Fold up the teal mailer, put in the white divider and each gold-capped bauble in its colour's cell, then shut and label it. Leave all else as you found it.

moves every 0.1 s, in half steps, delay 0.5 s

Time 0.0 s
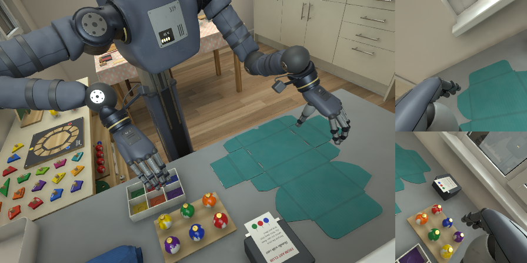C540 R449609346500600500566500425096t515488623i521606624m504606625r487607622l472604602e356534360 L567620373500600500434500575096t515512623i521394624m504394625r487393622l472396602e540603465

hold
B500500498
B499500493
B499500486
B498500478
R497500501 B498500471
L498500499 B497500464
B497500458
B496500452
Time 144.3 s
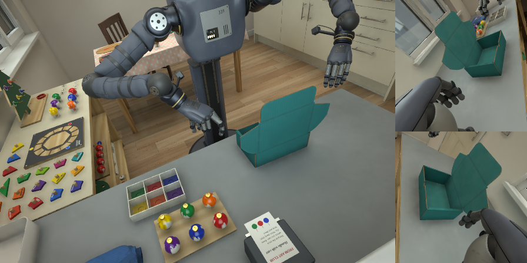C540 R483623393506600499593494464075t515503624i523591625m506595625r490540566l479539560e386584435 L606625446491598485548517586050t515486624i522420625m504421625r487420621l472418609e632555546

R457502457502542504500t500502500i500496500m501495500
R454504457502542504500t500499500i500499500
R451508455501542503500t501509498i500493499m500496499r500500499l500500499
R443516456501538503500t500502500i500499500m500497500r499500500
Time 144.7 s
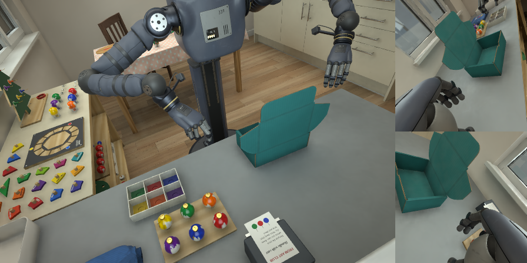C540 R475623385504600498579496439043t515519624i523576625m506580625r490540566l479539560e383580437 L606625446491598485548517586050t515486624i522420625m504421625r487420621l472418609e632555546

R437524458501530503500t501510498i500495499m500494499r500500499
R433532460501524503500t499497501i500502501m500500501r500500501l501500500
R430536460501518503500i500502500m500501500
R431540466502512501500
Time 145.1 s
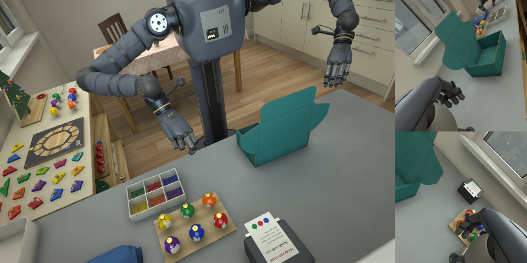C540 R466624376502600499556499417033t515523624i523570625m507572625r490540566l478539560e382579438 L607625446491598485548517586050t515486624i522420625m504421625r487420621l472418609e632555546

R435542471t500498500m500501500
R445538478
R453532480
R462526484
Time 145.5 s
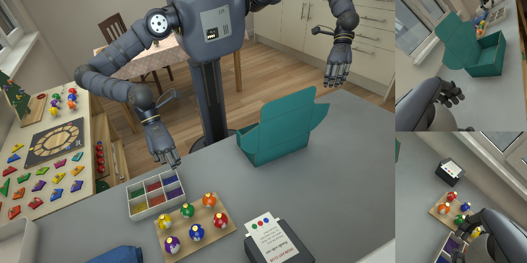C540 R452630367500600500537500407025t515528624i523567625m506568625r490540566l479539559e379576440 L606625446491598485548517586050t515486624i522420625m504421625r487420621l472418609e632555546

R472522488
R484512494
R494504498
hold
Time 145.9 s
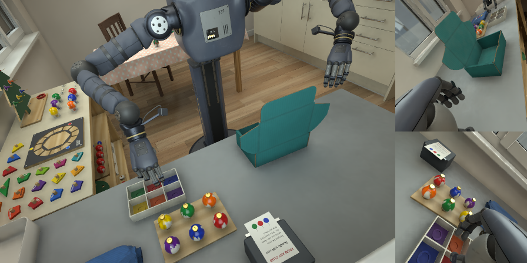C540 R439638361500600501534501406029t515525624i523569625m506569625r490540567l479539559e378574442 L606625446491598485548517586050t515486624i522420625m504421625r487420621l472418609e632555546

hold
R502518501
R502536501498500499500
R502546501
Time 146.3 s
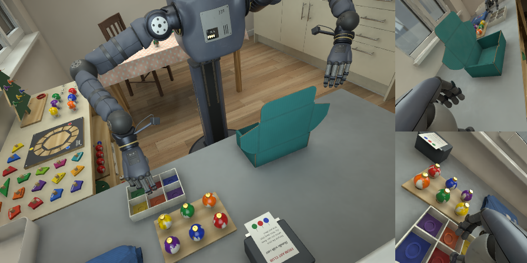C540 R434642359500600501534501406029t515525624i523569625m506569625r490540567l479539559e377573443 L606625446491598485548517586050t515486624i522420625m504421625r487420621l472418609e632555546

R501544498
R500542500
R500534500
R500520500
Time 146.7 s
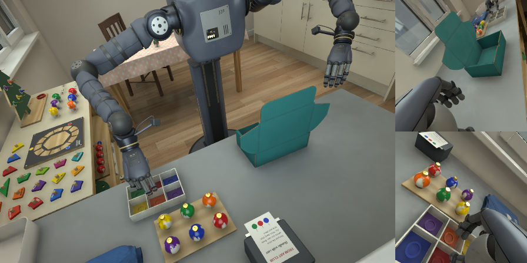C540 R434645359500600500534500406029t515525624i523569625m506569625r490540567l479539559e378576443 L607625446491598485548517586050t515486624i522420625m504421625r487420621l472418609e632555546

R500506500
hold
hold
hold
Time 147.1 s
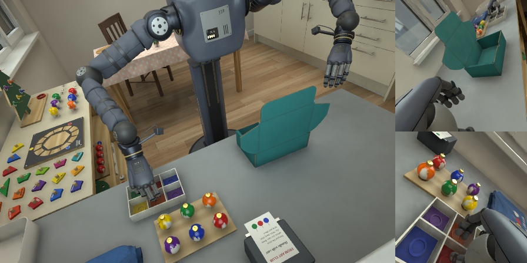C540 R434654359500600500534500406029t515525624i523569625m506569625r490540567l479539559e380581443 L606625446491598485548517586050t515486624i522420625m504421625r487420621l472418609e632555546

hold
Rt500505500i500496500m500495500
hold
Rt500505500i500496500m500495500
Rt500504500i500496500m500495500
Rt500504500i500496500m500495500
Rt500504500i500496500m500495500
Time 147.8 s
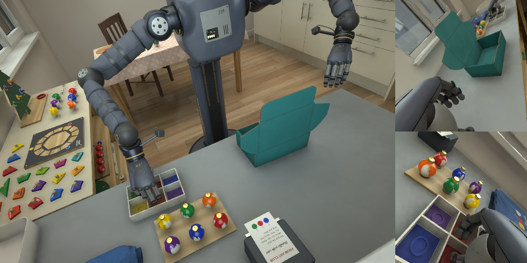C540 R434655359500600500534500406029t515525624i523569625m506569625r490540567l479539559e380582443 L606625446491598485548517586050t515486624i522420625m504421625r487420621l472418609e632555546

Rt500504500i500496500m500495500
Rt500504500i500496500m500495500
Rt500504500i500496500m500495500
Rt500504500i500496500m500494500
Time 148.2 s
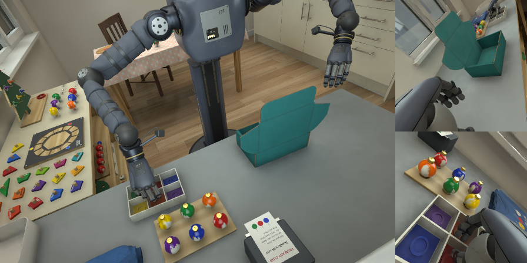C540 R434655359500600500534500406016t515531624i523563625m506562625r490540567l479539559e380582443 L606625446491598485548517586050t515486624i522420625m504421625r487420621l472418609e632555546

Rt500504500i500496500
Rt500499500i500495500m500499499
Ri500495500
Rt500507498i500499499m499496498r500500499
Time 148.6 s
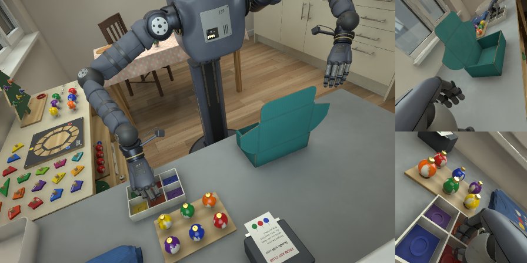C540 R434655359500600500534500406006t515536624i523558625m506556626r490540567l479539559e380582443 L606625446491598485548517586050t515486624i522420625m504421625r487420621l472418609e632555546

Rt501516495i499497498m499492497r500500497l500501498
Rt502522492i498494497m499490496l500500497
Ri498492497m499489495r500500497
Ri498492496m499489494r500500497l501500498
